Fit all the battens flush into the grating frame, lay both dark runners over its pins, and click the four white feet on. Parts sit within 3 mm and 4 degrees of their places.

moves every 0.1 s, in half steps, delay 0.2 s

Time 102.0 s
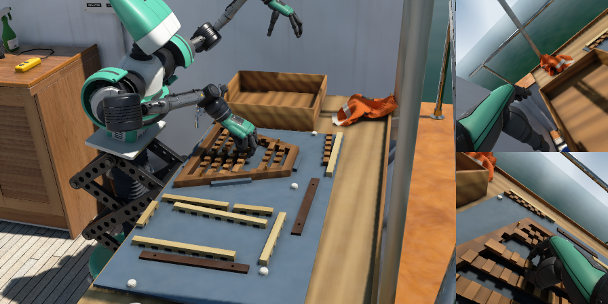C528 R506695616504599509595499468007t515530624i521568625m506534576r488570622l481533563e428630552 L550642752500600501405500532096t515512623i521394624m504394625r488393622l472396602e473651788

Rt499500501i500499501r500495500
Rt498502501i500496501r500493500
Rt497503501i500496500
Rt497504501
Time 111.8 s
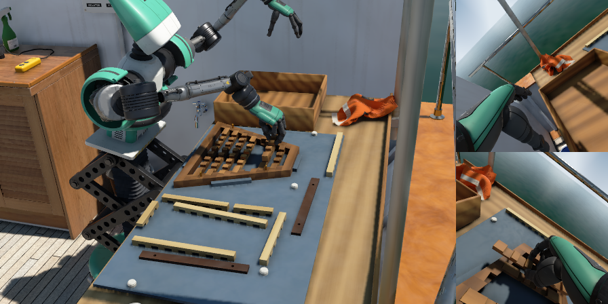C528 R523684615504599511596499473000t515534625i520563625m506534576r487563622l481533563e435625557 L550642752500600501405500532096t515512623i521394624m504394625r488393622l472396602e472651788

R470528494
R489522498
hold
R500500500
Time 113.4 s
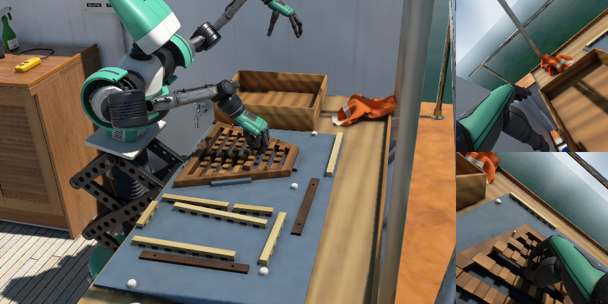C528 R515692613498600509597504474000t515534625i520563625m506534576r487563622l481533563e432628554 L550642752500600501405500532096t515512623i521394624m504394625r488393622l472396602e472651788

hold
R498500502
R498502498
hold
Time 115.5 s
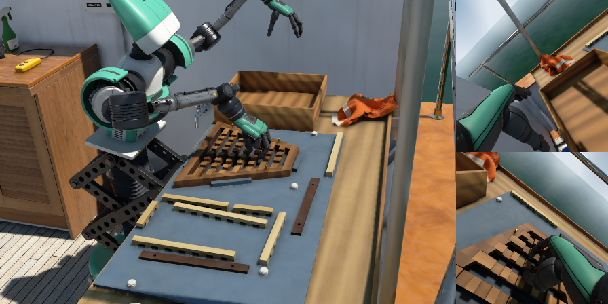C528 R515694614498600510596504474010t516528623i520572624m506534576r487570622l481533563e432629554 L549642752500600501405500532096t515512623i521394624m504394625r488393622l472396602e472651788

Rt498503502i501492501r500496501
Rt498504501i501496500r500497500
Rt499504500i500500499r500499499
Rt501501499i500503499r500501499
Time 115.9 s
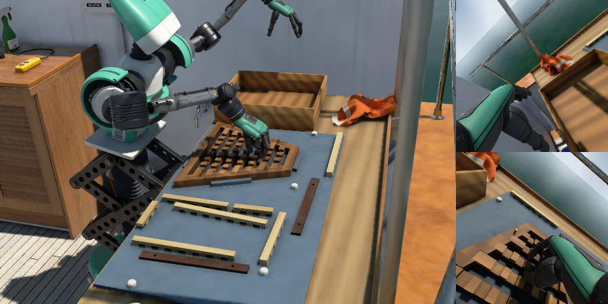C528 R515694614498600510596504474004t514531626i521565626m506534576r487567623l481533563e432629554 L550642752500600501405500532096t515512623i521394624m504394625r488393622l472396602e472651788

Rt501498499r500502500
Ri500502500r500502500
R500496500
R500484500e496486503
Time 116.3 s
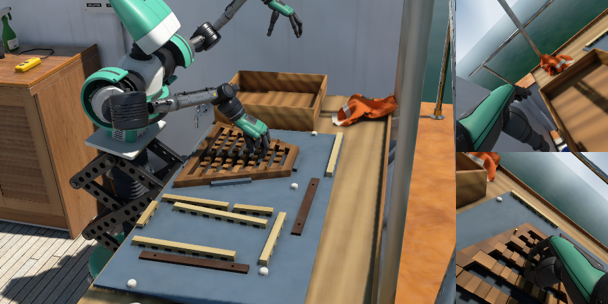C528 R515694614498600510597504474005t514531625i521568625m506534576r487569622l481533563e432629554 L550642752500600501405500532096t515512623i521394624m504394625r488393622l472396602e472651788

R504472499t501500500
R526464499500500498500
R553466499
R579480498502500498500
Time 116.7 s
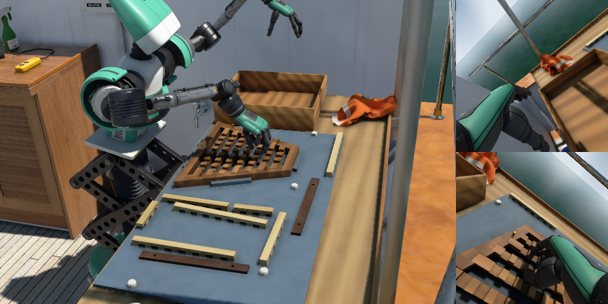C528 R517689613499600509597503474006t515530625i521569625m506534576r487569622l481533563e432627555 L549642752500600501405500532096t515512623i521394624m504394625r488393622l472396602e472651788

R596492498e554498532
R602500497502500498500e562502540
R604500497501502496500e562508542
R604500497503502495500e561516546
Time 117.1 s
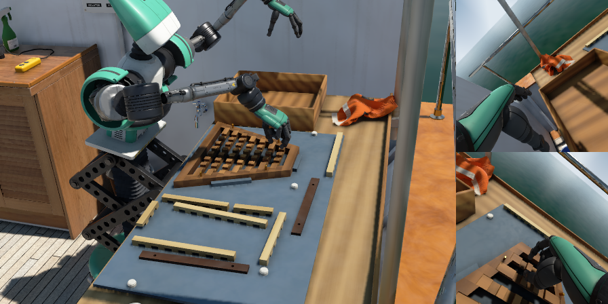C528 R536686613500599511597503474006t515530625i521569625m506534576r487569622l481533563e444626562 L550642752500600501405500532096t515512623i521394624m504394625r488393622l472396602e472651788

R604498497e562518552
R604500497501500496500e561526557
R604502499501502494500e561528565
R598504498501502494500e555532568
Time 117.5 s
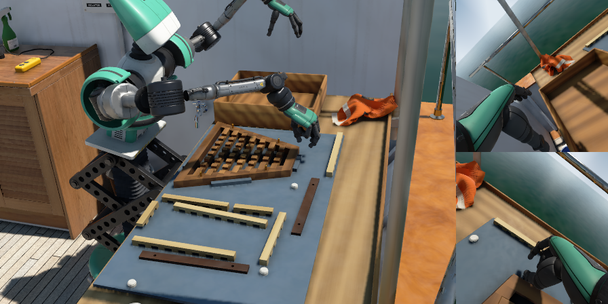C528 R559686613501599513596502474006t515530625i521569625m506534576r487569622l481533563e458630574 L549642752500600501405500532096t515512623i521394624m504394625r488393622l472396602e472650788

R583510497501500496500e549536567
R553522499501500496500
R524530499
R508520498
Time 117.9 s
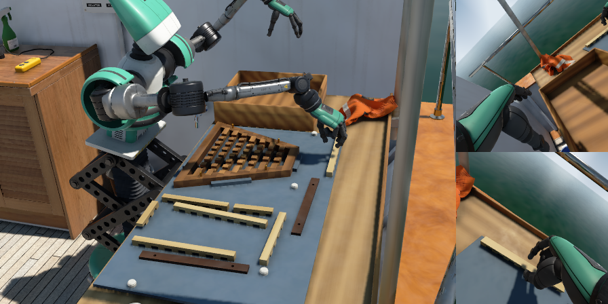C528 R576689613504599514596500473006t515530625i521569625m506534576r487569622l481533563e468638587 L550642752500600501405500532096t515512623i521394624m504394625r488393622l472396602e473651788

hold
hold
hold
R500512498
R500522498
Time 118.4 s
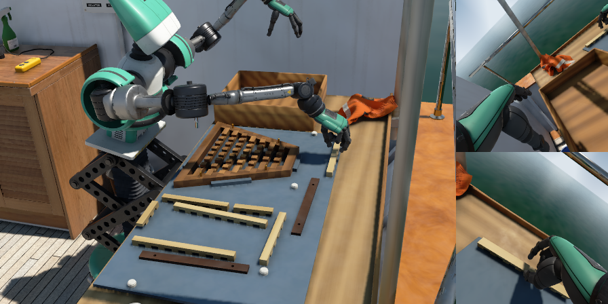C528 R577691613505599514596499473006t515530625i521569625m506534576r487569622l481533563e469639588 L549642752500600501405500532096t515512623i521394624m504394625r488393622l472396602e472651788

R500526498
R500522500
R500514500
hold
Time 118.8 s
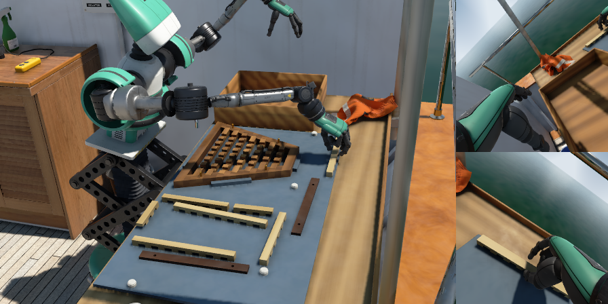C528 R577696613505599514596499473006t515530625i521569625m506534576r487569622l481533563e469642588 L550642752500600501405500532096t515512623i521394624m504394625r488393622l472396602e473651788

hold
hold
Rt500502499i500492500r500492500
hold
Rt500502500i500494500
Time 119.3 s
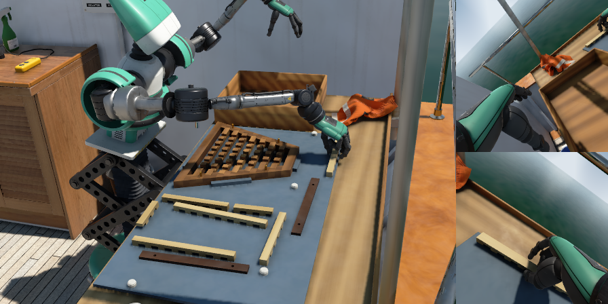C528 R577697613505599514596499473005t515531624i521567625m506534576r487567622l481533563e469642588 L550642752500600501405500532096t515512623i521394624m504394625r488393622l472396602e473651788

Ri500497500
Rt500503500i500496500
Rt499505500i500495500r501499499
Rt499506499i500494499
Rt499507499i500494498
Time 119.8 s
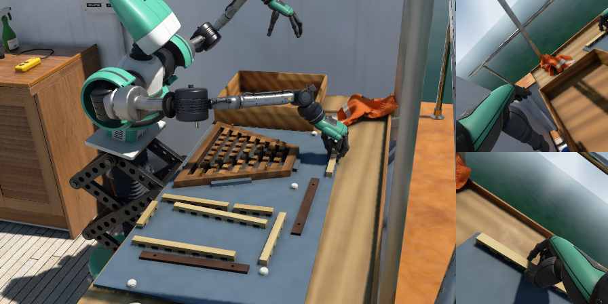C528 R577697613505599514596499473002t515531625i521562626m506534576r487562622l481533563e469642588 L550642752500600501405500532096t515512623i521394624m504394625r488393622l472396602e473651788

Rt500508498
Rt500509497i499494497r499499500
hold
hold
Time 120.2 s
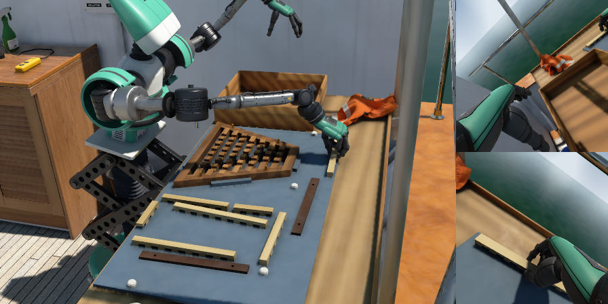C528 R577697613505599514596499473000t514532625i521561625m506534576r487562622l481533563e469642588 L549642752500600501405500532096t515512623i521394624m504394625r488393622l472396602e473651788

R500484500
R500466500
R500456500
R498454500
R492452500500496500500e492474493
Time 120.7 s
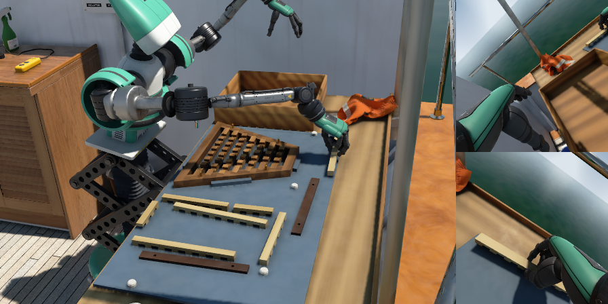C528 R577692613505599514596499473000t514532624i521561625m506534576r487562622l481533563e469640588 L550642752500600501405500532096t515512623i521394624m504394625r488393622l472396602e473651788

R482452502500488500500e484472481
R466470505500478500500e476482462
R452488506500470500500e466494446
R444498506500464500500e463500442
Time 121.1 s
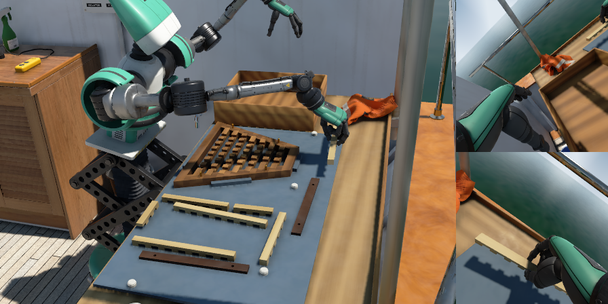C528 R574683613504599514598499479000t514532624i521561625m506534576r487562622l481533563e466635583 L550642752500600501405500532096t515512623i521394624m504394625r488393622l472396602e472651788

R444498508500462500500
R442498508500464500500
R442500508500464500500
R444500508498462500500
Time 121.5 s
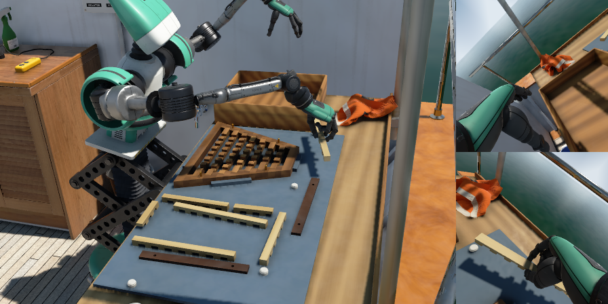C528 R563682614501599514600498505000t514532624i521561625m506534576r487562622l481533563e458635572 L550642752500600501405500532096t515512623i521394624m504394625r488393622l472396602e472650788

R444500508498462502500
R442500508500464502500
R444500508500464500500e472506473
R444500508500462500500
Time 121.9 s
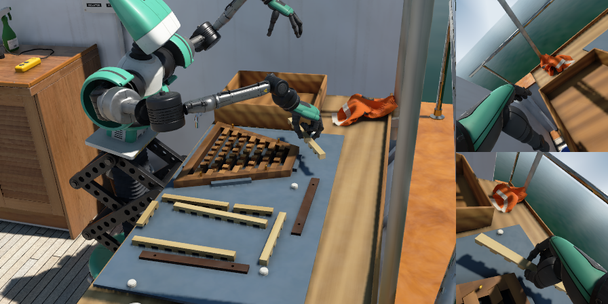C528 R550682616498599512595498532000t514532624i521561625m506534576r487562622l481533563e451638564 L550642752500600501405500532096t515512623i521394624m504394625r488393622l472396602e472650788

R444500508500462502500
R444500508498464502500
R445500510498464500500
R443500510500464500500
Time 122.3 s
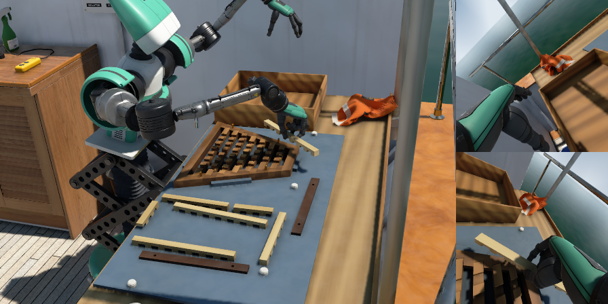C528 R538682617495599511583498556000t514532624i521561625m506534576r487562622l481533563e445640559 L549642752500600501405500532096t515512623i521394624m504394625r488393622l472396602e472650788

R442500508500464502500
R444498508498464502500
R444498508498464500500e483502489
R444498508500464500500e486502491
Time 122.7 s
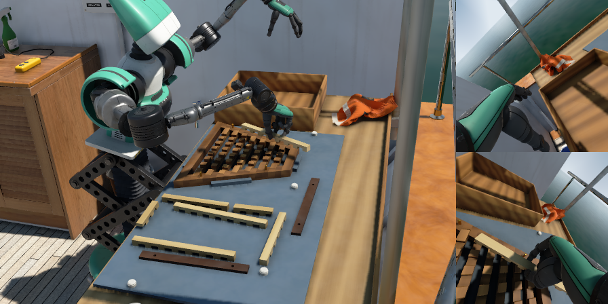C528 R526682619493599508565498576000t514532624i521561625m506534576r487562622l481533563e441643556 L549642752500600501405500532096t515512623i521394624m504394625r488393622l472396602e472650788

R444500508500464500500e488506492
R448502507498466502500e486506493
R456504505498470502500
R470516504500480500500
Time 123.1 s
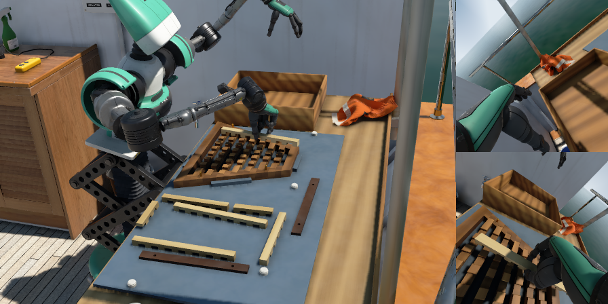C528 R514683620492600505542499591000t514532624i521561625m506534576r487562622l481533563e437644554 L550642752500600501405500532096t515512623i521394624m504394625r488393622l472396602e472651788

R486528503
R496520501500498502500
hold
R500500500
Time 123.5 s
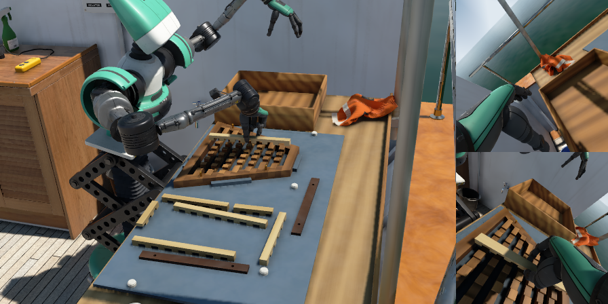C528 R509686621492600503531499595000t514532624i521561625m506534576r487562622l481533563e436646553 L549642752500600501405500532096t515512623i521394624m504394625r488393622l472396602e472650788

hold
hold
R498502502498500498500
R496506503497498496500
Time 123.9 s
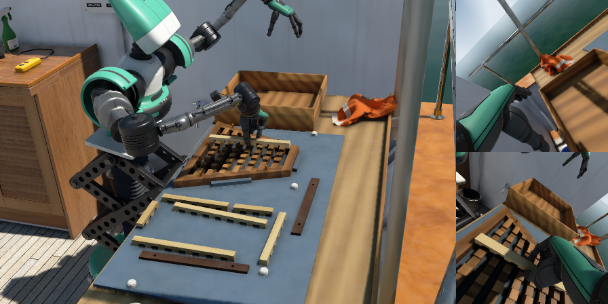C528 R509687621491600503531500595000t514532624i521561625m506534576r487562622l481533563e436646553 L549642752500600501405500532096t515512623i521394624m504394625r488393622l472396602e472650788

R496508503497498495500
R496508503497500496500
R496508503498500498500
R498506500
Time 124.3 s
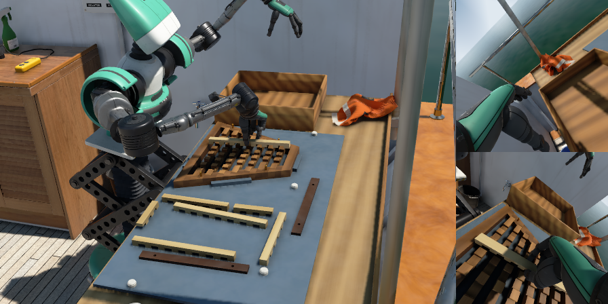C528 R508689622494600501530501595000t514532624i521561625m506534576r487562622l481533563e436647553 L549642752500600501405500532096t515512623i521394624m504394625r488393622l472396602e472650788

R500506500
R500504502
R500504502
R500504500
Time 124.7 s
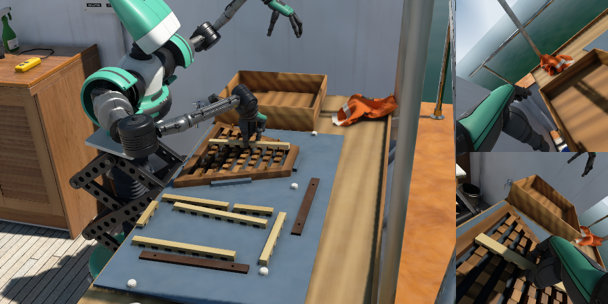C528 R508690622494600500530501595000t514532624i521561625m506534576r487562622l481533563e436647553 L550642752500600501405500532096t515512623i521394624m504394625r488393622l472396602e472650788

R498506498
R498506500
hold
hold
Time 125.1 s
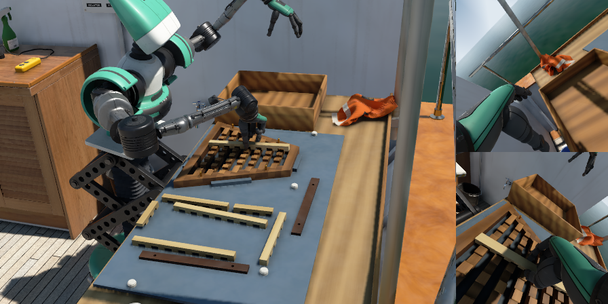C528 R508691622494600500530501595000t514532624i521561625m506534576r487562622l481533563e436648553 L550642752500600501405500532096t515512623i521394624m504394625r488393622l472396602e472650788

R500498500
hold
Rt501496500i500508500r500507500
Rt502494500i499510499r500513500
Rt502492500i499510499r500513499
Rt501497500i500505500r500503500
Rt500502500i501500501r500497500
